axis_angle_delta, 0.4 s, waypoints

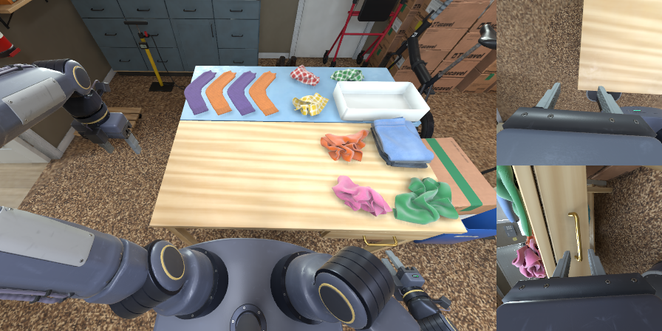R 161 -505 740, 87 0 -50, -50 0 -87, 33. L 380 377 1071, 0 0 -100, -1 -100 0, 72. Base. Camera 40 2 1528, 54 2 -84, 3 -100 0

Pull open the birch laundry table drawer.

right position: 3.1 0.0 -1.8; gripper: 3.0
left rotation: -0.76 0.65 0.00 0.1
base: 0.0 0.0 0.0
